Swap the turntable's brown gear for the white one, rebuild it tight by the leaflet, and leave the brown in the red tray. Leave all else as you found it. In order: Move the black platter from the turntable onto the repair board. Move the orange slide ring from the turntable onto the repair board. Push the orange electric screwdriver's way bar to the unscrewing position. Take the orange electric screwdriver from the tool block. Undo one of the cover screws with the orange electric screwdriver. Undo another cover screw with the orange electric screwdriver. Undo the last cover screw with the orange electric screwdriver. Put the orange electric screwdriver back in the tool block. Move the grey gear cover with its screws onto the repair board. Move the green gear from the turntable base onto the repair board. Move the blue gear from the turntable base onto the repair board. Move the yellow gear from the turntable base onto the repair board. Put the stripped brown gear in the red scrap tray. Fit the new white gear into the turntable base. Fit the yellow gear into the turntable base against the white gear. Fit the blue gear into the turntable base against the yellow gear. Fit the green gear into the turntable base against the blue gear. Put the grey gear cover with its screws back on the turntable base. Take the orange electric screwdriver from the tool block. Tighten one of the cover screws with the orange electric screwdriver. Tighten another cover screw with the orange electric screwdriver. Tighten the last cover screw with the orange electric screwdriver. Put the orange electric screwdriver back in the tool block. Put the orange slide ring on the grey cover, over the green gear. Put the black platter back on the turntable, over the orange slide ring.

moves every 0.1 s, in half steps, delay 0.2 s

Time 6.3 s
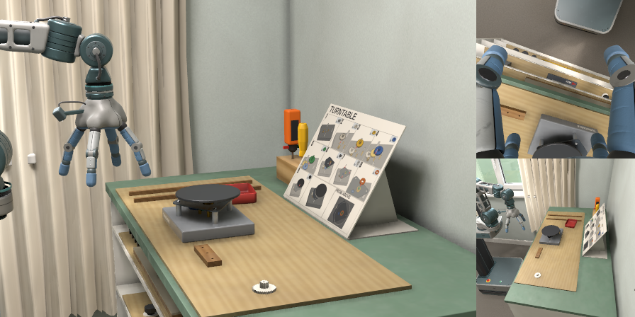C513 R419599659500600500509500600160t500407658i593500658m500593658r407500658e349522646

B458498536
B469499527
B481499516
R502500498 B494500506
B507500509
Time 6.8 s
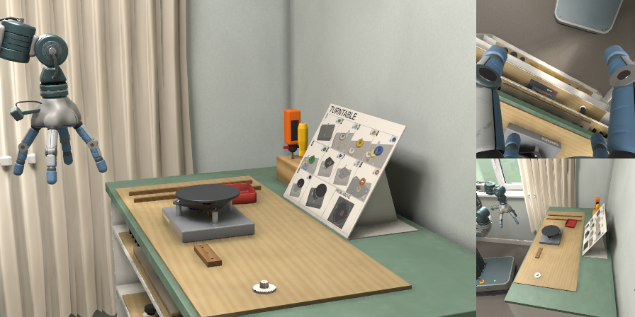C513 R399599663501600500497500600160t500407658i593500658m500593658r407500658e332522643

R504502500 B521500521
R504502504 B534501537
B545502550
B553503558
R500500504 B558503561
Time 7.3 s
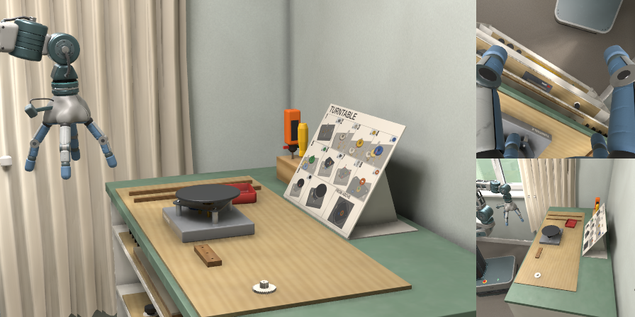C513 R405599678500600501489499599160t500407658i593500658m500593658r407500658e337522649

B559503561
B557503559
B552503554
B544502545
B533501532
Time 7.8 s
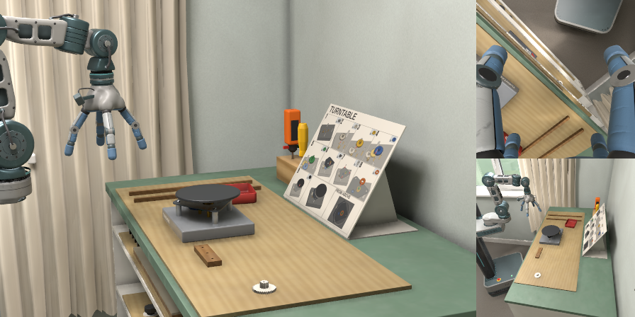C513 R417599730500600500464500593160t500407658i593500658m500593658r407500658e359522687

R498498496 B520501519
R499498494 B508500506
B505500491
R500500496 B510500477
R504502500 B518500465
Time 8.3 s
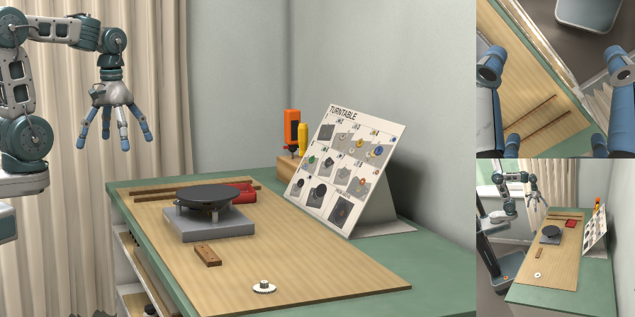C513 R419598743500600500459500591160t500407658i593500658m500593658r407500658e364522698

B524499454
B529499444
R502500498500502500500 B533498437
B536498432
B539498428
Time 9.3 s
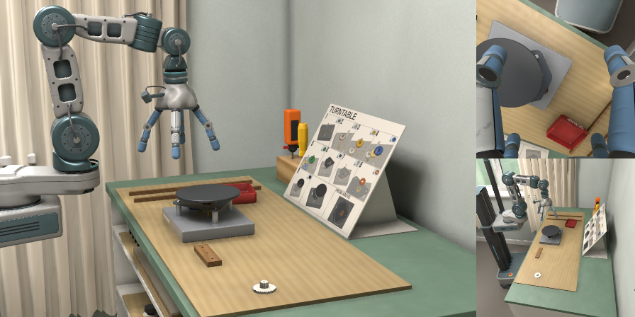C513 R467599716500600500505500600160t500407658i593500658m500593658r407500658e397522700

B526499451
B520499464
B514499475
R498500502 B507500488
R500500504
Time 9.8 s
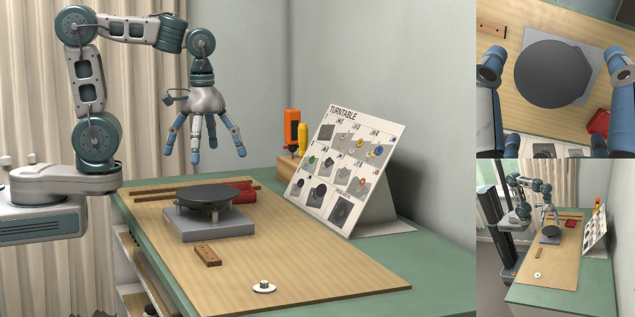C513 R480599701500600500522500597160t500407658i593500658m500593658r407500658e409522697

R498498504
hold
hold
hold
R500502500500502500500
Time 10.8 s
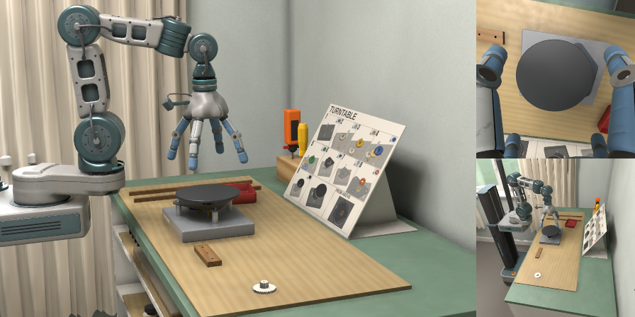C513 R481604700500600500538500592160t500407658i593500658m500593658r407500658e410522698

R500506500
hold
hold
hold
R500522500
R498546498
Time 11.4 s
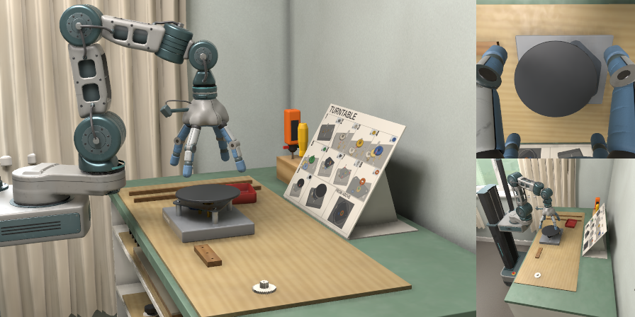C513 R481606700500600500546500589160t500407658i593500658m500593658r407500658e411522699

R498558498
R498558500
R500550500
R500536500
R500524500
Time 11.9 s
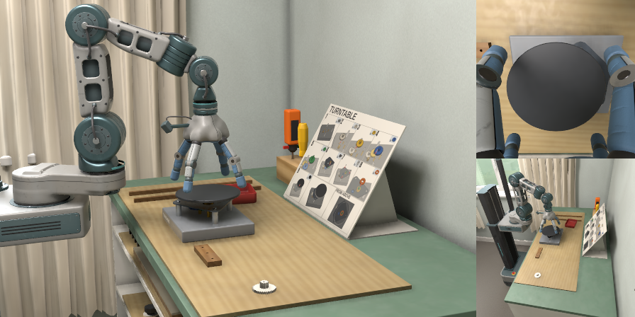C513 R480619700500600500546500589160t500407658i593500658m500593658r407500658e416522699

R498516500
R500508500
hold
R500500500
Rt500505500i495500500m500495500r505500500
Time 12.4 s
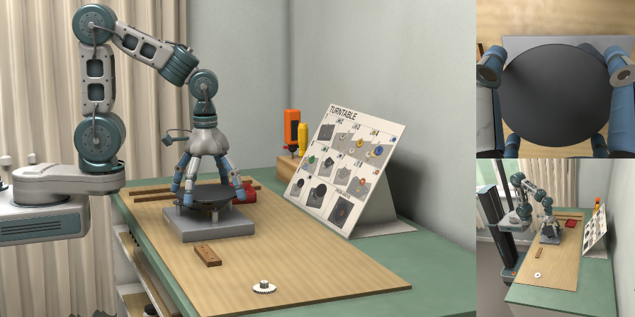C513 R480624700500600500546500589160t500410658i591500658m500591658r409500658e418522699

hold
Rt500505500
Rt500504500i496500500m500496500r504500500
Rt500504500i496500500m500495500r504500500
Rt500501500i499500500m500499500r501500500
Rt500505502i492500503m500491503r508500503
Rt500510503i483500505m500483505r517500505
Rt500514503i478500505m500478505r522500505
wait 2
R500486500
R502474498
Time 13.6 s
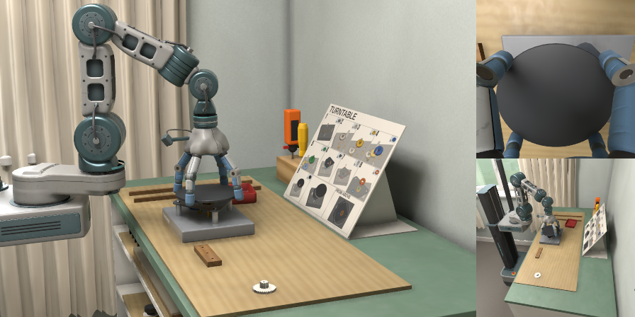C513 R480623700500600500546500589152t500415658i586500659m500586658r414500659e418522699

R513472491
R524480481
R546494463
R566504449
R579510438
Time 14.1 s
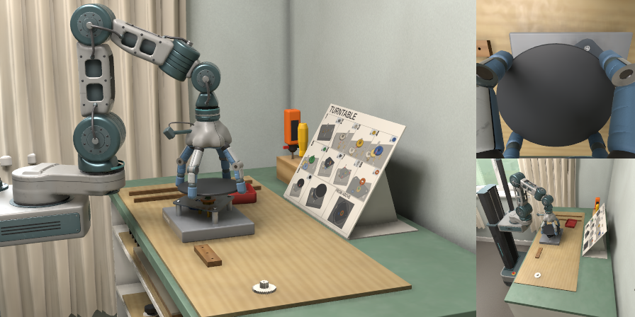C513 R484618697500600500546500589152t500415658i586500659m500586658r414500659e421522697

R586510433
R588514431
R588522431
R588528433
R586532435
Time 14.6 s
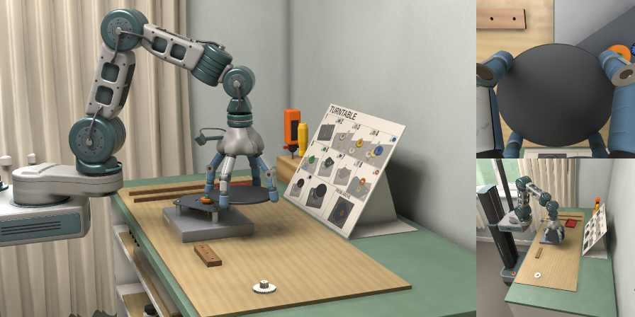C513 R505622680499600501546500589152t500415658i586500659m500586658r414500659e443528689

R579534438
R568540447
R544548467
R522556484498500498500
R509550495
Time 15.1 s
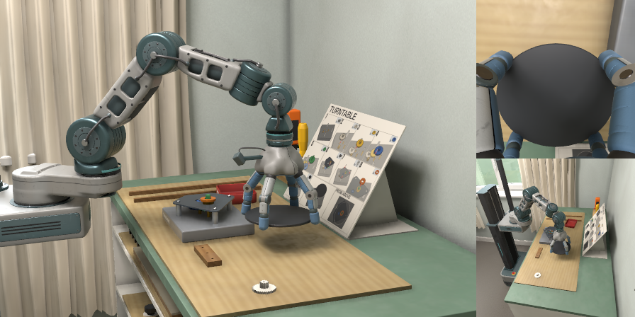C513 R525631664499600501546500589152t500415658i586500659m500586658r414500659e461542681

R502540500
R500528502
R500520502
hold
R500502500
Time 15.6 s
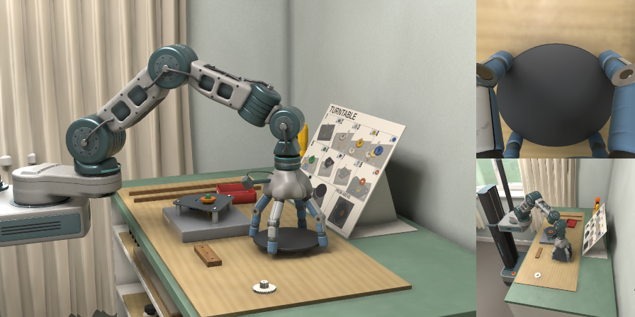C513 R527643663500600500546500589152t500415658i586500659m500586658r414500659e465546680

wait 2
Rt500506501i490500502m500489502r510500502
Rt500499500i501500500m500500499r501500500
Rt500498500i502500500m500502500r498500500
Rt500496501i504500501m500504501r496500501
Rt500496501i504500501m500504501r496500501
Rt500495500i504500500m500504500r496500500
Ri502500499r497500499
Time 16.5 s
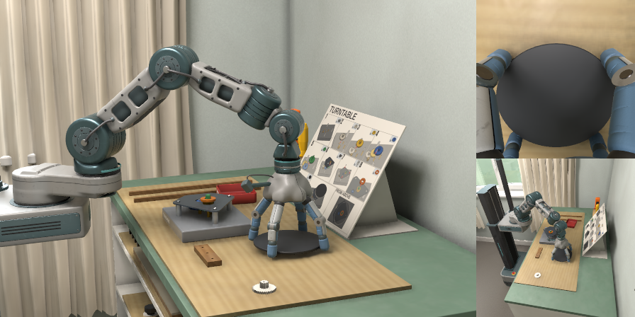C513 R527643663500600500546500589160t500411658i590500659m500590658r410500659e465546680

Rt500498499i501500499
Ri501500499
hold
R500490500
R500472500
R500460500t500512500i489500500m500488500r512500500
R500460500
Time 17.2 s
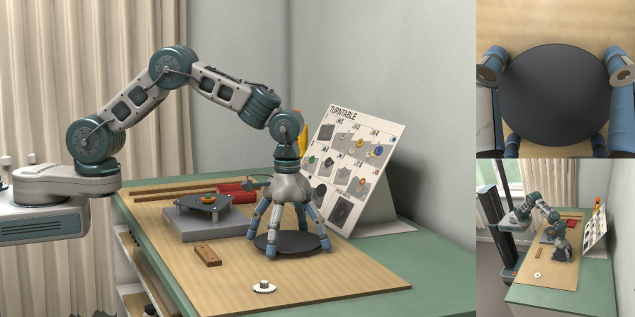C513 R527643663500600500546500589160t500407658i593500658m500594658r407500658e465545680

R498462502t500511499i489500499m500490499r510500499
R493464505t500511499i490500499m500490499r509500499
R487468511t500512500i489500500m500489500r510500500
R480474516t500513500i488500500m500488500r511500500
R476478519t500513500i488500500m500488500r511500500
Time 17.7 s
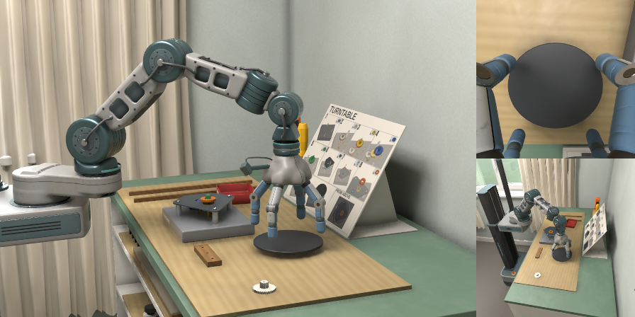C513 R526632663500600500546500589134t500425657i577500657m500578658r422500658e460540681

R473484521t500512500i489500500m500489500r511500500
R471488523t500512500i488500500m500489500r511500500
R471490523t500512500i488500500m500488500r511500500
R469490523t500512500i488500500m500488500r511500500
R471490523t500512500i488500500m500488500r512500500
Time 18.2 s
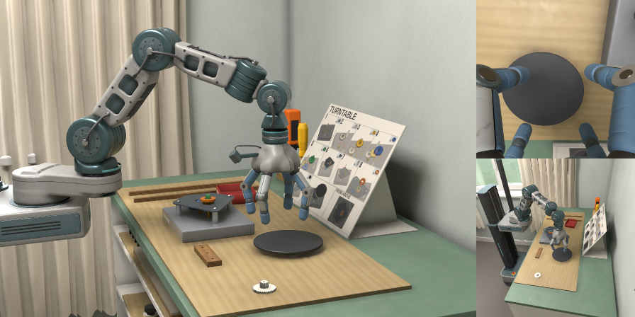C513 R519627669500600500546500589097t500445657i560500658m500560658r439500658e453534685

R471490523t500512500i488500500m500488500r512500500
R469490523t500511500i488500500m500488500r512500500
R469490523t500505500i487500500m500487500r513500500
R471490523i498500499m500498499r503500499
R471490523t500505499i493500498m500493498r507500498
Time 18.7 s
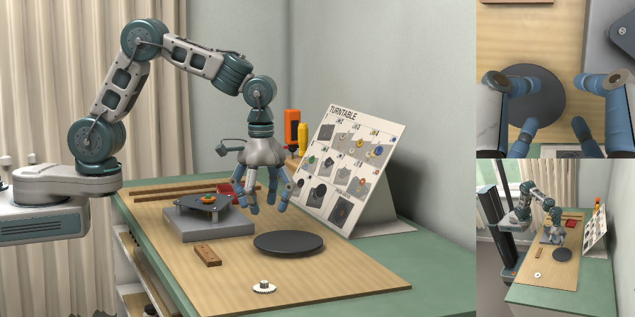C513 R511625675500600500546500589060t500464657i542500658m500542658r456500658e446529688

R471490523t500501500i496500500m500496500r505500500
R469490523t500503499i493500499m500493499r507500499
R469490523t500507498i488500497m500488497r513500497
R469490523t500499501i500500501m500500501r501500501
R471490523r498500501
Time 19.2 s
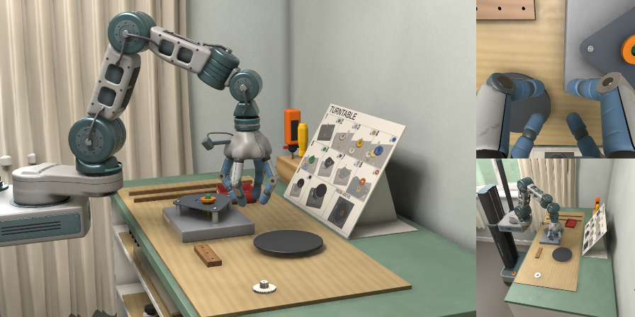C513 R504622681500600500546500589047t500467657i533500657m500533657r466500657e438525692

R471490523i506500502
R471490523t500498500
R469490523m500501500
R469490523
R471488523
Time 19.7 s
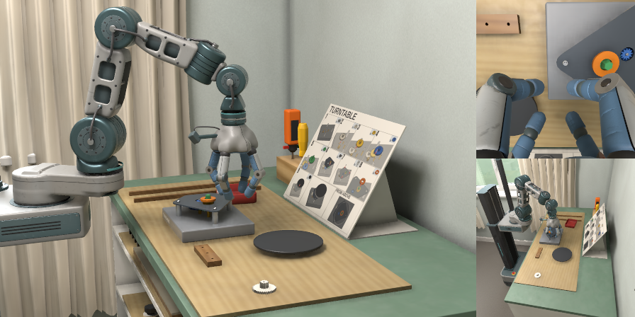C513 R496619687501600500546500589050t500465658i534500658m500534658r466500657e430523695

R471488523
R471490523
R471490523
R471492523
R469494523
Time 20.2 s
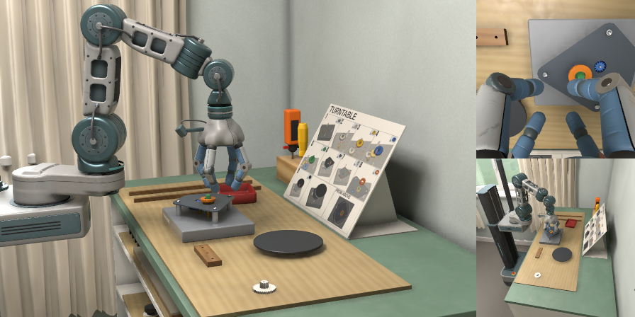C513 R488616693500600500546500589050t500465657i535500658m500534658r466500657e421522698

R471498521
R474506519
R482510514
R491506507
hold
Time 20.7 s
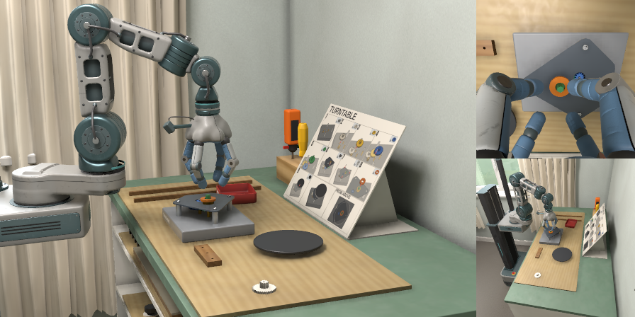C513 R481616699500600500546500589050t500465657i535500658m500534658r466500657e415522699

hold
R500520500
R502540500
R502544500
R500536500i499500500m500499500
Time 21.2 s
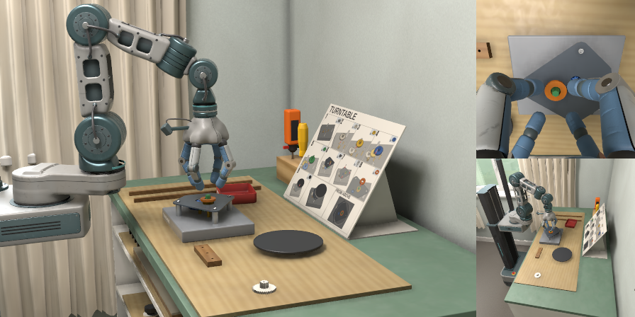C513 R480620700500600500546500589050t500465657i535500658m500534658r466500657e417522699

R498524500t500503499i494500498m500494498r505500499
R500516500t500503500i497500500m500498500r502500500
R500508500t500503499i496500499m500496499r504500499
Rt500499501i501500501m500501501r499500501
R500500500t500500501r499500501
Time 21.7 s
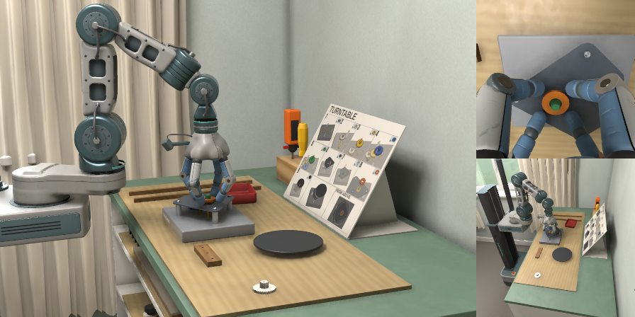C513 R480627700500600500546500589045t500467657i531500657m500531657r468500657e420522699

Rt500504501i496500501m500496501r503500501
Rm500495500r505500500
Rt500506500i494500500m500494500r505500500
Rt500505500i495500500m500495500r505500500
Rt500503498i495500498m500496498r504500498
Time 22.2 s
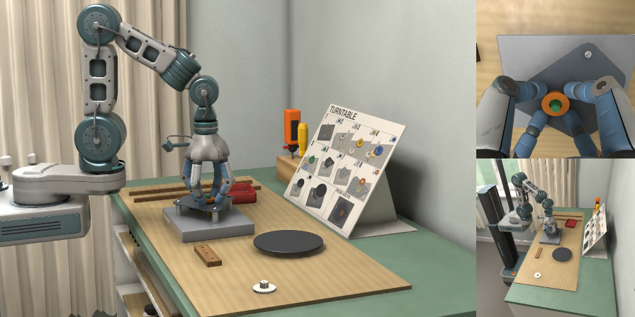C513 R480627700500600500546500589036t500472658i527500658m500527658r472500658e421522699

Rt500506497i491500496m500491496r509500496
Rt500508496i487500494m500487494r512500494
hold
hold
R500488500i489500495
R500472500
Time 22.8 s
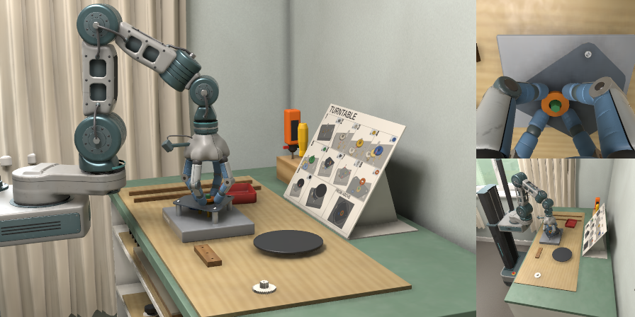C513 R480627700500600500546500589033t500474657i526500657m500526657r473500657e421522699

R500458502
R497454506
R493464523
R487482543
R481502566
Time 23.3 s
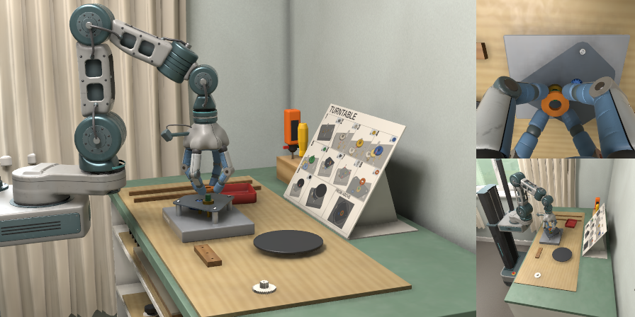C513 R480618701500600500546500589033t500474657i526500657m500526657r473500657e414522700

R475516582
R471524593
R469524597
R469522599
R469520599
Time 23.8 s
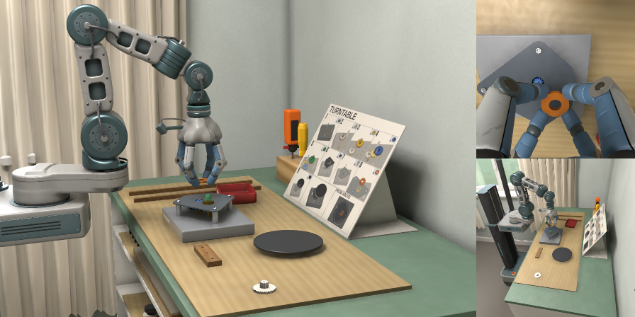C513 R474621721500600499546500589033t500474657i526500657m500526657r473500657e412522707

R469520599
R471520599
R469520599
R469518599
R469518599
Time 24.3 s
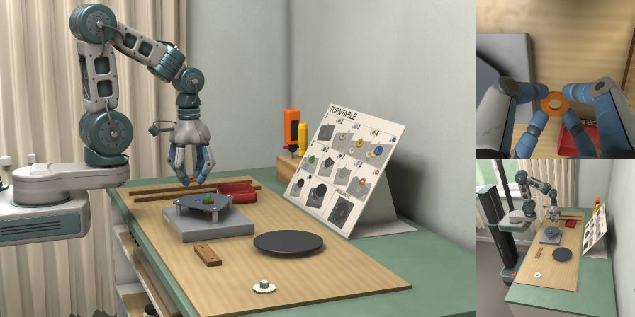C513 R467626747500600499546501589033t500474657i526500657m500526657r473500657e415522718

R471522595
R475526584
R479528566
R487530543
R493528523
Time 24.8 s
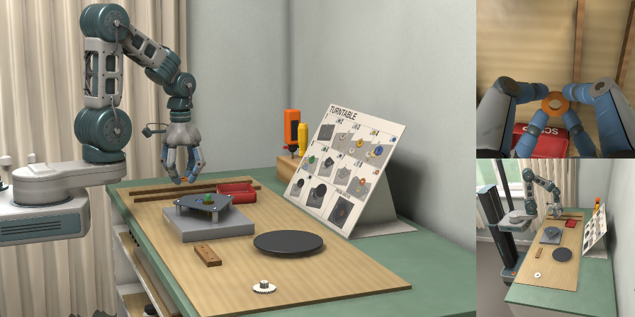C513 R459632772500600499546501589033t500474657i526500657m500526657r473500657e420522734

R497518508
hold
hold
hold
hold
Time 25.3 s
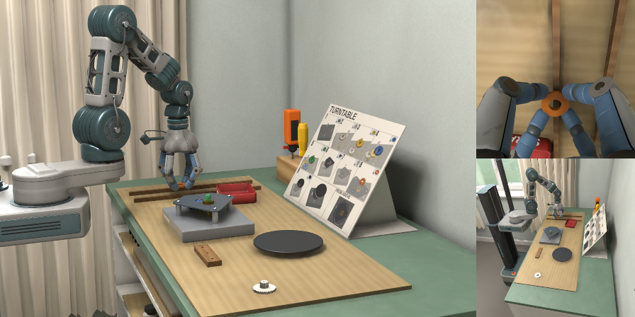C513 R458637776500600500546500589033t500474657i526500657m500526657r473500657e422523738

R500510502
R500522502
R500524502
R500518502
R498514500
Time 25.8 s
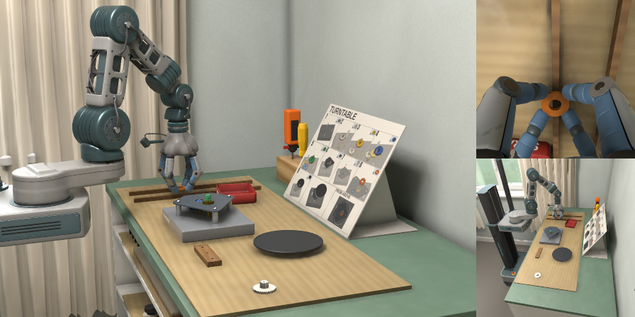C513 R458641777500600500546500589033t500474657i526500657m500526657r473500657e424524740

R500512500
hold
hold
hold
hold
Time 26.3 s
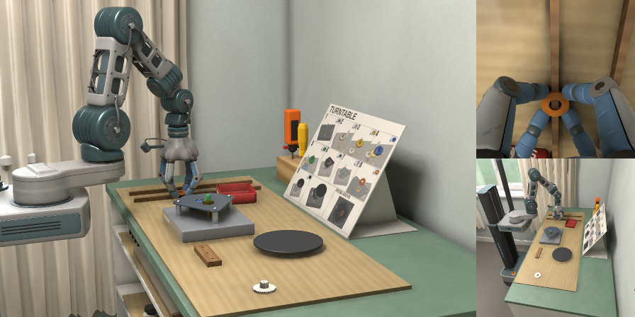C513 R458643777500600500546500589033t500474657i526500657m500526657r473500657e425524742

Rt500503499i494500498m500494498r506500498
Rt500499500i501500500m500499500r501500500
Rt500498500i502500500m500502500r498500500
Rt500496500i504500500m500504500r496500500
Rt500494500i507500500m500508500r493500500
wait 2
Rr499500500
hold
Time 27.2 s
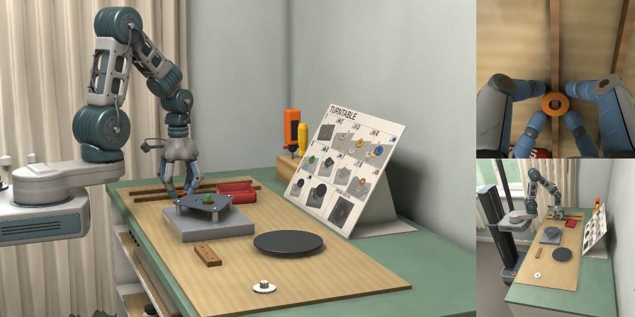C513 R458643777500600500546500589049t500466657i534500658m500534658r466500657e425524742

hold
R500488500
R500466500
R504452502502508498500
R515452512506522497500
R524464521509536493500
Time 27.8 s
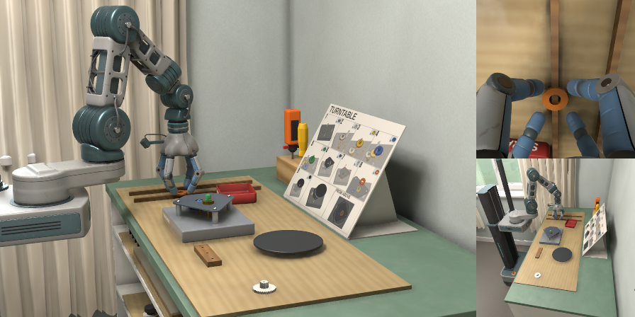C513 R458639777500600500547500588050t500466657i534500658m500535658r466500657e423523740

R529474527511548491500
R533480530515556490500
R535484530517558490500
R535488532519558492500
R535488532519558492500
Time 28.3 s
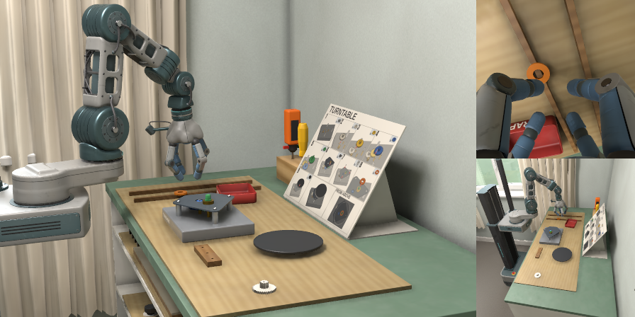C513 R466630784511599510580486558050t500466657i534500658m500535658r466500657e418522737

R537490532521556492500
R537490532523556493500
R535490532523556494500
R535490532523556494500
R535490530525554495500
